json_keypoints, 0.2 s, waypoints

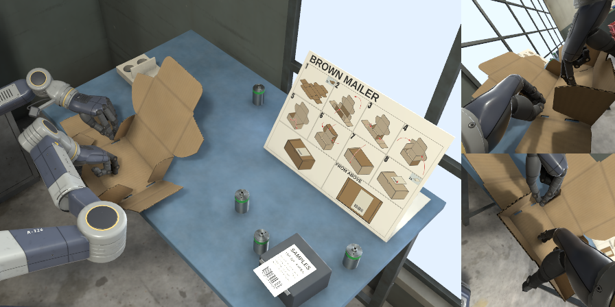R 481 -5 824, -10 -20 -97, 98 15 -13, 96, tips 15 -12 123, 24 105 124, 7 106 125, -10 40 66, -21 39 60. L 598 92 843, 19 -53 -82, -43 71 -56, 0, tips 15 -42 122, 23 -50 125, 6 -49 124, -10 -41 60, -21 -40 54. Base. Camera 185 -862 1864, 45 49 -75, 74 -67 0
{"right": {"points": [493.7, 19.1, 941.1, 424.6, -13.9, 832.0, 538.2, 4.0, 816.3], "thumb": [14.9, -12.1, 123.0], "index": [23.9, 105.5, 124.0], "middle": [6.5, 106.5, 125.3], "ring": [-9.6, 39.8, 66.3], "little": [-20.8, 38.7, 60.0]}, "left": {"points": [575.0, 155.9, 942.5, 593.6, 99.1, 837.9, 602.3, 85.0, 849.1], "thumb": [15.0, -41.6, 122.5], "index": [23.4, -50.1, 125.4], "middle": [5.6, -49.1, 124.3], "ring": [-9.7, -41.4, 60.1], "little": [-21.5, -40.0, 54.5]}, "base": [0.0, 0.0, 0.000]}

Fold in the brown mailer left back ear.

{"right": {"points": [493.7, 20.3, 933.1, 421.5, -13.9, 826.4, 534.4, 4.9, 807.1], "thumb": [15.3, -11.0, 123.8], "index": [23.9, 105.8, 124.2], "middle": [9.3, 99.4, 127.6], "ring": [-9.7, 39.7, 66.2], "little": [-20.6, 38.6, 60.0]}, "left": {"points": [589.7, 184.5, 944.5, 596.7, 123.1, 841.1, 607.2, 109.5, 851.8], "thumb": [14.4, -43.1, 121.9], "index": [23.8, -49.2, 125.4], "middle": [5.4, -49.6, 124.6], "ring": [-9.6, -41.7, 58.9], "little": [-20.7, -39.8, 53.6]}, "base": [-0.1, 0.0, 0.001]}
